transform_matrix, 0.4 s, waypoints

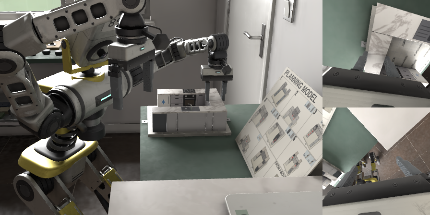R 368 -238 329, 0 0 -100, 0 -100 0, 110. L 319 382 96, 0 0 -100, -85 -53 0, 48. Base. Camera 820 -915 648, -45 80 -40, 87 49 0
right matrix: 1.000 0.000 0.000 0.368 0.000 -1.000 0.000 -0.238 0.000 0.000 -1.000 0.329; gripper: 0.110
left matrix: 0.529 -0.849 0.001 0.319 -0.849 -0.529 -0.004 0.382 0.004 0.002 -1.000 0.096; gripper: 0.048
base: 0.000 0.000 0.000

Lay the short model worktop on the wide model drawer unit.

left matrix: 0.529 -0.849 0.001 0.319 -0.848 -0.529 -0.005 0.382 0.005 0.002 -1.000 0.100; gripper: 0.060
